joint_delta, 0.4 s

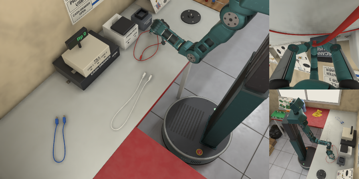R joints 16 12 88 -41 -90 -21, 518 -254 845, 60 -52 -61, 80 41 44, 3, tips 0 -11 152, 12 7 152, -5 3 150. Torso joints 695. Base. Camera 104 759 1918, 25 -43 -87, -89 -46 -3

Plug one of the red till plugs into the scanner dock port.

R443448638648440535501t500518489i477486484m515491489 B500500500
